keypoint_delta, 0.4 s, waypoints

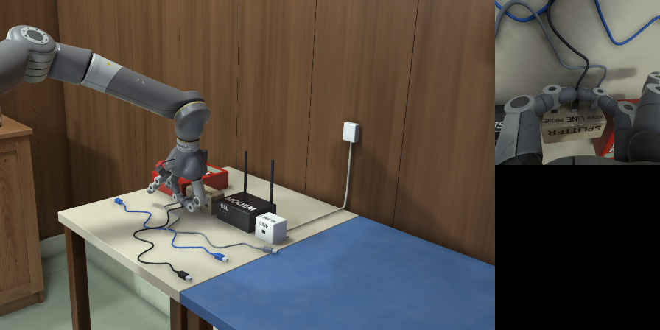R -154 603 1459, -7 98 16, -70 -16 69, 0, tips 0 -13 158, 30 116 165, 0 8 161, -30 113 166. Base. Camera 1409, 1 31 95, 100 -3 0

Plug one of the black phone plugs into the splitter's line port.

R503499504501500499500500498t500506497i500502499m500491494r500500500 B500500500
